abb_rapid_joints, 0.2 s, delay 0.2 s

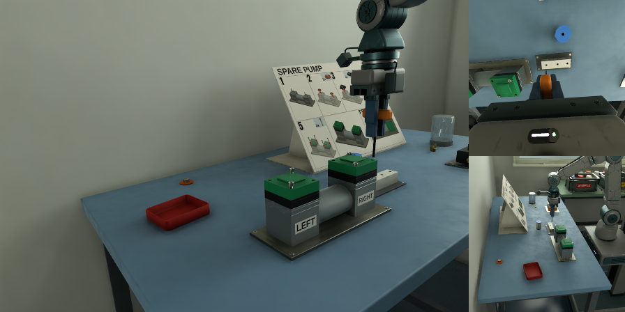R joints 9 5 4 117 2 59 -7, 441 -29 130, -2 3 -100, 2 -100 -3, 15. Torso joints 430. Base. Camera 44 563 275, 82 -51 -26, -55 -83 -6
MoveAbsJ [8.8,4.9,3.6,117.0,1.5,59.3,-7.0], vmax, fine, tool0;
g_MoveTo 15.0;
Set_torso [430.5];
Set_base [0.0,0.0,0.0];

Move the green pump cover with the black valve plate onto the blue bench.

MoveAbsJ [8.7,4.2,3.7,115.7,1.5,61.4,-7.8], vmax, fine, tool0;
g_MoveTo 0.0;
